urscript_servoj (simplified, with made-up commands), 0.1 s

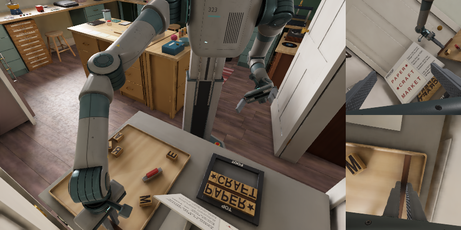R joints 73 30 -93 40 -91 72 -48, 764 -403 883, 0 -1 -100, 85 -53 0, 13. L joints -42 13 -4 137 112 -21 35, 360 128 1059, 83 -54 15, -32 -67 -67, 128. Torso joints 848. Base. Camera 968 -223 1530, -75 1 -66, 0 100 2
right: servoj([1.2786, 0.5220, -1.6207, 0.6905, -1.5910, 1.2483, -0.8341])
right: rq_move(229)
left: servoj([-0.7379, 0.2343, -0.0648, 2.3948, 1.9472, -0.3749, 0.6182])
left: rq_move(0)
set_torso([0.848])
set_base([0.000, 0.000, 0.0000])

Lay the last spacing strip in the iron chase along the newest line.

right: servoj([1.3225, 0.6542, -1.6436, 1.0131, -1.6297, 1.2765, -0.6462])
right: rq_move(240)
left: servoj([-0.7391, 0.2349, -0.0652, 2.3960, 1.9459, -0.3737, 0.6189])
set_base([0.000, 0.000, 0.0003])
